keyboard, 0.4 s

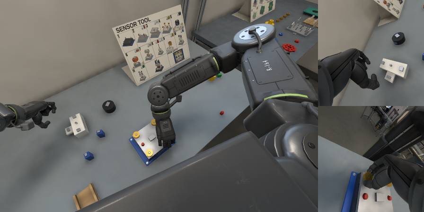R 37 520 180, 0 100 0, 28 0 -96, 23, tips 13 20 105, 18 56 106, 4 55 106, -10 55 102, -23 57 92. L -406 451 234, 0 100 0, -1 0 -100, 20, tips 14 -17 90, 14 -62 92, 5 -36 62, -9 -34 55, -18 -32 50. Base. Head -23 57. Camera 583, 0 84 54, 100 0 0

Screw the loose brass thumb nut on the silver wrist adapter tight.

R> w3 e17 x19 thumb 4 33 -14 index -1 -16 -7 middle 0 -5 -4 ring 0 -4 0 little 0 -5 0
